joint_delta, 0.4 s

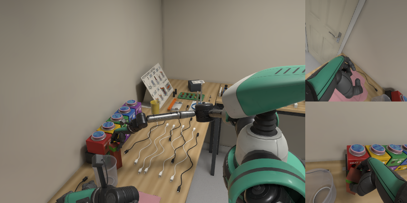R joints 59 48 -60 82 42 -51 80, 660 -260 135, 28 40 -87, 84 -55 1, 23, tips 15 21 124, 15 74 125, 6 44 69, -10 40 61, -21 40 55. L joints 54 78 -41 121 58 -49 116, 546 241 357, 50 -73 -46, -76 -63 17, 15, tips 18 -26 107, 17 -68 107, 6 -43 74, -10 -40 67, -21 -39 60. Torso joints 345. Base. Camera 177 689 895, 24 -87 -43, -97 -25 -4

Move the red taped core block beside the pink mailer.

R501502501504501497500485t502524494i503476494m501500496r500500497l500500497 L500500500500500500500501t500500500i500500500m500501500r500500500l500499500
